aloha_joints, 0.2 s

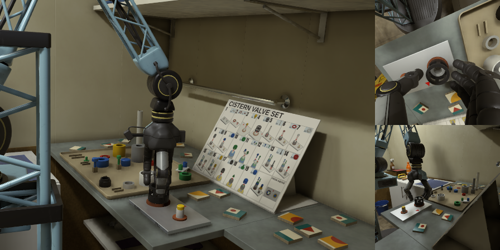R joints 47 21 -34 130 21 34 -81, 172 -463 70, -1 0 -100, 97 -26 -1, 68, tips 0 -47 176, 30 44 178, 0 44 178, -30 44 178. Torso joints 499. Base. Camera -818 -86 447, 89 -41 -19, -40 -91 6
[0.812, 0.373, -0.592, 2.266, 0.361, 0.595, -1.415, 0.44, 0.000, -0.047, 0.176, 0.030, 0.044, 0.178, 0.000, 0.044, 0.178, -0.030, 0.044, 0.178, 0.499, 0.000, 0.000, 0.000]

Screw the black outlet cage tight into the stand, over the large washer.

[0.919, 0.353, -0.472, 2.263, 0.286, 0.585, -1.793, 0.43, 0.000, -0.047, 0.176, 0.030, 0.043, 0.178, 0.000, 0.043, 0.178, -0.030, 0.044, 0.178, 0.499, 0.000, 0.000, 0.000]
